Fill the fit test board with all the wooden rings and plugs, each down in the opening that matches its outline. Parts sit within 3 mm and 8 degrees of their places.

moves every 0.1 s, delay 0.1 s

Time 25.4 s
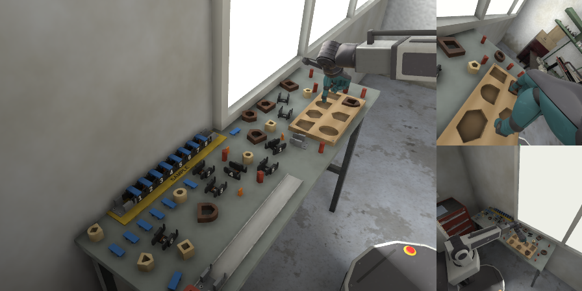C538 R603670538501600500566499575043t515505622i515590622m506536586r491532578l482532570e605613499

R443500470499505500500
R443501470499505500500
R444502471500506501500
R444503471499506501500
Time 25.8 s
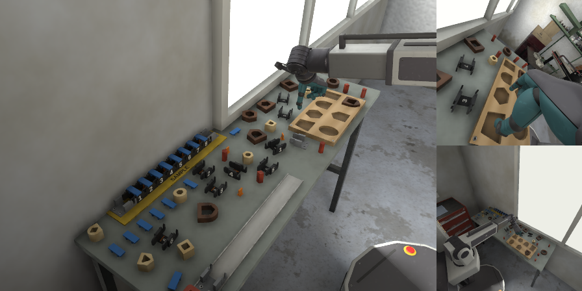C538 R579670525502600500572499570043t515505622i515590622m506536586r491532578l482532570e581613490

R444504470499505501500
R446504471499505501500
R449505473499505501500
R455506477499505500500
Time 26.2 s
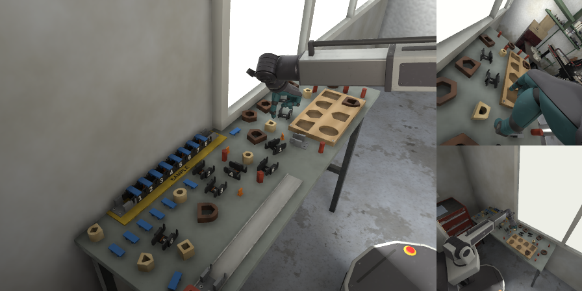C538 R555671511501600500577499563043t515505622i515590622m506536586r491532578l482532570e558615482

R464506481499504500500
R472506485
R480508490500502501500
R487509494
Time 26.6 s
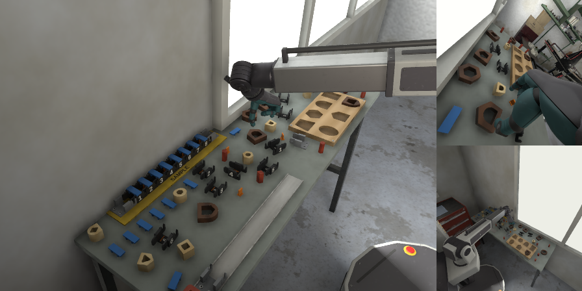C538 R539673502501600500581499559043t515505622i515590622m506536586r491532578l482532570e541617476

R494506498
R499502500
hold
hold
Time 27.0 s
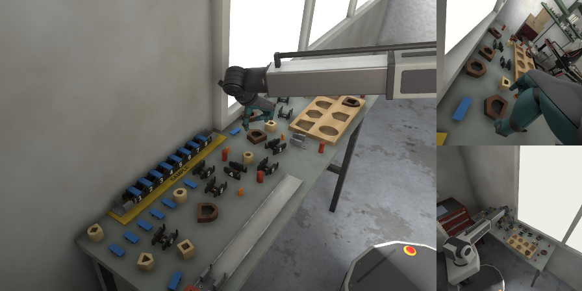C538 R535676500501600500582499558043t515505622i515590622m506536586r491532578l482532570e538619474

hold
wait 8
R500514501t500503500i500489501
R500527502t500506500i500487501
R500528502t500509500
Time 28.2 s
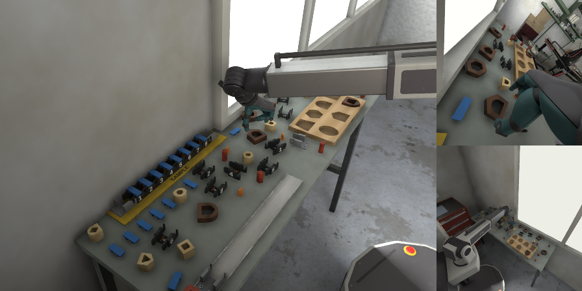C538 R535678500501600500582500558042t515505622i515588622m506536586r491532578l482532570e538621474

R500521501t500509500i500494500
R500511501t500507500i500496500
Rt500499500i500495500
R501501501t501504500i501488500m500499497r500499496l501499498
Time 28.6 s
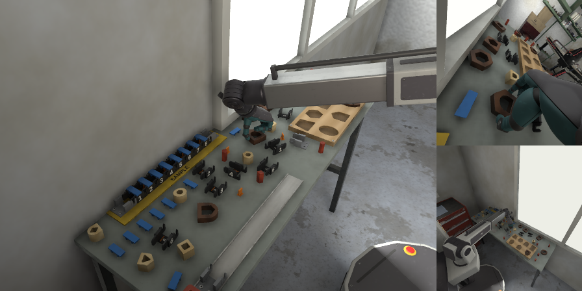C538 R535687501501600500582500558031t515512622i515579623m506536586r491532578l482532570e537629475

Rt501506499i501487499m501498496l501499496
Rt501511499i501486499m501498496r500499496
Rt500513498i501486498m500498496r500499496l501499496
Rt500513498i501484498m500498496r500499496l501499496
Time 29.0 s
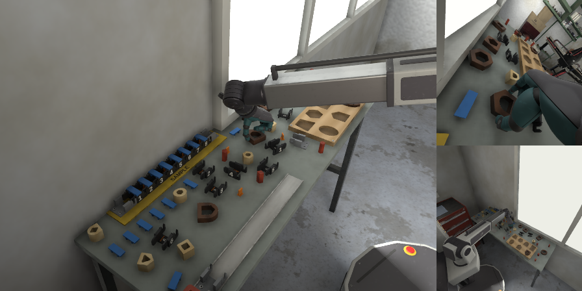C538 R535687501500600500582500558030t516511622i515577623m507535583r492531575l482531567e538629475

Rt500514498i502483498m500499496r500499496
Rt500515498i502481498m500499496r500499496l501500497
Rt500517497i502480497m500499496r500499496l501500497
R500500501
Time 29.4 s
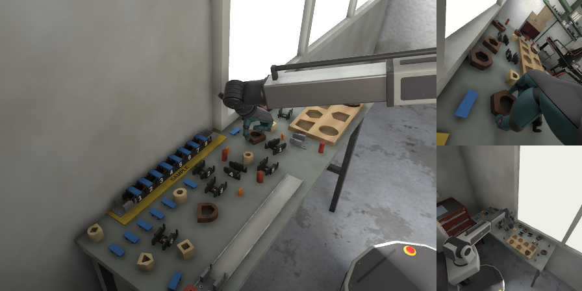C538 R535687501500600500582500558028t516511623i515577623m507533578r492530571l483530562e538629475

R500493501t500519496i502478496m500500496r500499496l501500498
R501485501t500520496i502477496r500500496l500500498
R504477502499499500500
R508472504m500500497r500500497l500501499
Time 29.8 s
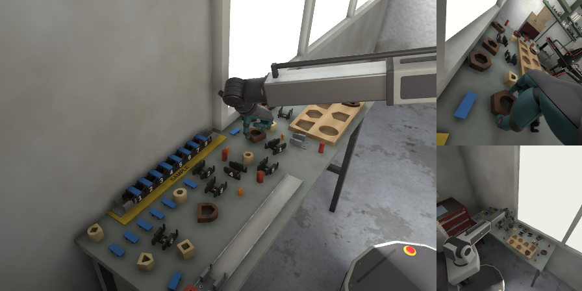C538 R535684501501600500582500558028t515512622i515577623m507532574r492529567l483530559e538627475

R521469508499498501500
R534470513499496501500m500500497r500500497l501500499
R547478518498494501500
R554487521498493501500
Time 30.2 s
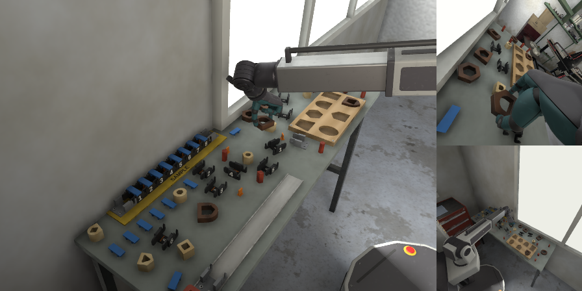C538 R543672504499600498579502561028t515512623i514577623m507532571r492529565l483531557e547615477

R558494522498493501500
R559497522497493500500
R559498522497493500500
R559499522498493500500
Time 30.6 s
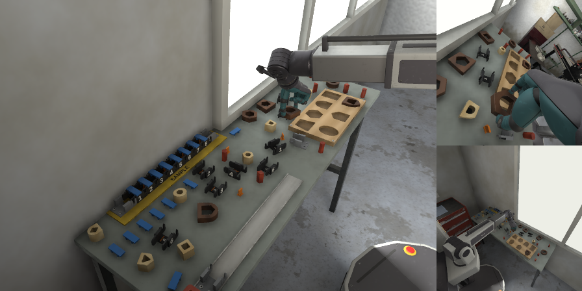C538 R567668513498600494573505569028t515512623i514577623m507533570r492529564l483531556e573611483

R559501523498493501500
R559503523498493500500
R557504522498493500500
R554506521498494500500
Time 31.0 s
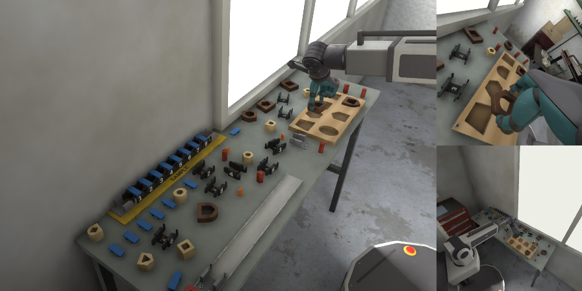C538 R592668522498599490565509576028t515512623i514577623m507532570r492529564l483531556e598610490

R546508518498495500500
R537511514498496500500
R526514510499497500500
R518516508500498499500
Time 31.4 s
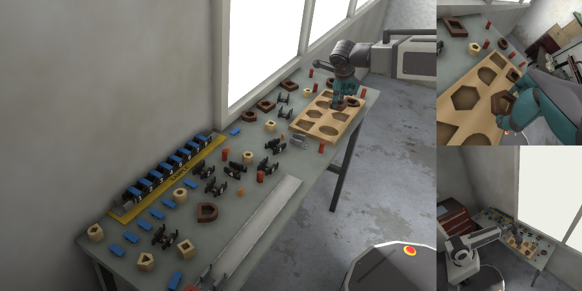C538 R612672529498599486558513580028t515512623i514577623m507532570r492529564l483531556e617611495

R510516505500499499500
R504514503t499520496i504476496
R501509501500500500500
hold
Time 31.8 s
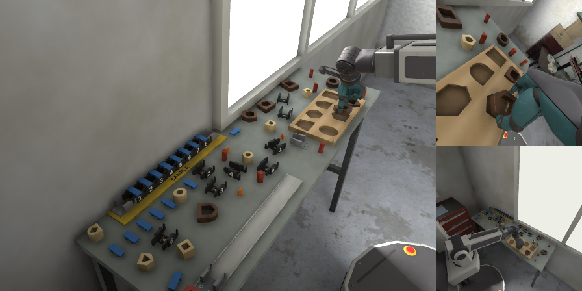C538 R617678531499599486557513581028t515512622i515577623m507532570r492529564l483531556e622616496

hold
hold
R499505502500502500500t502518496i501478496
R498509502500504500500i501479497
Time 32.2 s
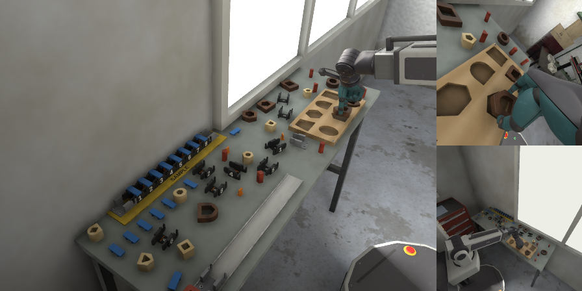C538 R617679531499599486557512581028t513512622i516577623m507532570r492529564l483531556e622617496

R499508502t503517497
R500505502500501500500t502516497i502480497
R500503503t502515497
R500501503
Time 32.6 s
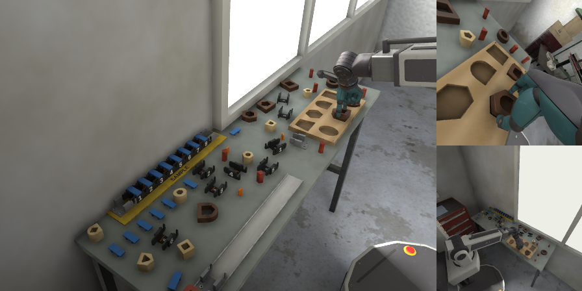C538 R617682532498599486560512579028t514512622i515577623m507532570r492529564l483531556e621620497

R500501502504500500500i502481497
R500502500508500499500t501515497i502482498
R500503498509500499500
R500503498509500499500t502515497
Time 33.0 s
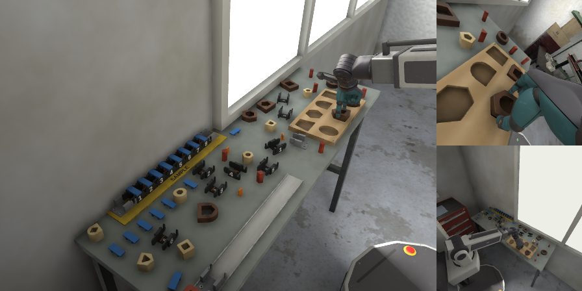C538 R617683532499600491560508580028t514511623i515576623m507532570r492529564l483531556e620621495

R500503499
R500502500
hold
Rt502514498i501483498
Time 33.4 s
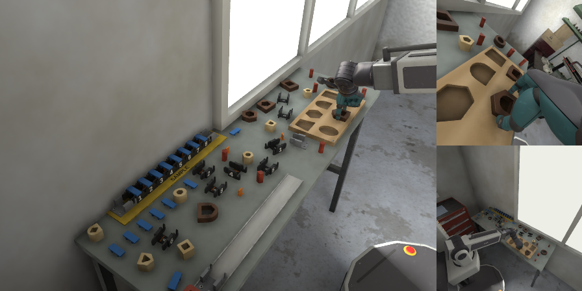C538 R617684531499600499560501580028t514512623i515577623m507532570r492529564l483531556e620623491

hold
hold
Rt501507499i501492499
R500500501t499500500i501500500r500501500
Rt500499500i501501500r500500499
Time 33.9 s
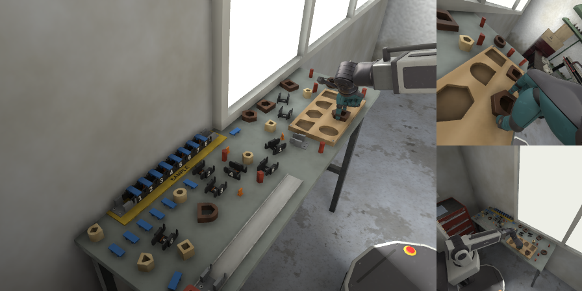C538 R617684531499600499560501580028t514511623i515577623m507532570r492529564l483531556e620623491

Rr500499500
Rt500499500i500501500r500499500
Rt500499500
Rt500495499i499505500m500500501r500501500l500500501
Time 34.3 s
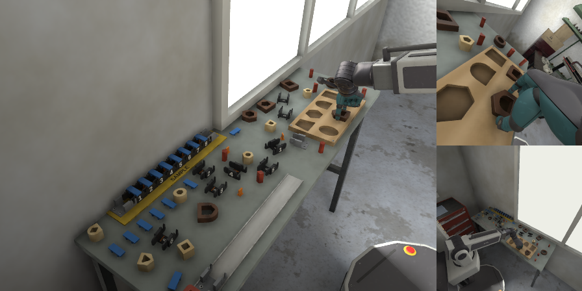C538 R617684531499600499560501580031t514510623i516579623m507532570r493528564l483531556e620623491

Rt501493499i500509499m500501508r499500503l500500506
Rt501496499m500502509r499502507l500499507
Rt501500500m500502509r499501507l500501509
R500496500i500502500m500503508l500501505
